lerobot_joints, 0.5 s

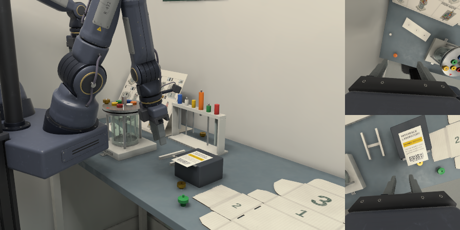R joints 20 8 -31 148 -112 4 93, 215 -366 904, 18 -10 -98, -55 -84 -2, 35. L joints -17 23 -9 95 -18 66 10, 462 185 1072, 0 0 -100, -13 -99 0, 82. Torso joints 567. Base. Camera -710 -932 1290, 84 47 -27, 49 -87 0
{"right_j1.pos": 19.9, "right_j2.pos": 8.0, "right_j3.pos": -31.1, "right_j4.pos": 147.9, "right_j5.pos": -111.9, "right_j6.pos": 4.1, "right_j7.pos": 92.7, "right_grip.pos": 32, "left_j1.pos": -17.5, "left_j2.pos": 23.4, "left_j3.pos": -8.8, "left_j4.pos": 95.4, "left_j5.pos": -18.0, "left_j6.pos": 65.6, "left_j7.pos": 9.8, "left_grip.pos": 74, "t1.pos": 567.3, "forward.pos": 0.0, "left.pos": 0.0, "turn_left.pos": 0.0}

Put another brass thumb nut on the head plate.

{"right_j1.pos": 65.3, "right_j2.pos": 11.3, "right_j3.pos": 4.7, "right_j4.pos": 144.8, "right_j5.pos": -150.5, "right_j6.pos": 5.0, "right_j7.pos": 114.8, "right_grip.pos": 32, "left_j1.pos": -17.5, "left_j2.pos": 23.4, "left_j3.pos": -8.8, "left_j4.pos": 95.4, "left_j5.pos": -18.1, "left_j6.pos": 65.7, "left_j7.pos": 9.8, "left_grip.pos": 74, "t1.pos": 567.1, "forward.pos": -0.1, "left.pos": 0.0, "turn_left.pos": 0.0}
